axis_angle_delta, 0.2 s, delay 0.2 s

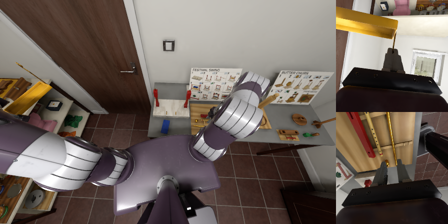R 268 -388 136, 4 15 -99, -97 25 0, 28. L 361 618 535, 48 68 -55, -82 57 0, 3. Base. Camera 4 -13 920, 45 -10 -89, -21 -98 0

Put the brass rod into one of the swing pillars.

right position: -2.9 -6.4 -0.1; rotation: -0.95 0.31 0.01 7.3
left position: 0.0 -0.1 0.1; rotation: -0.16 -0.96 -0.23 0.3; gripper: 0.0
base: 0.0 0.0 0.0
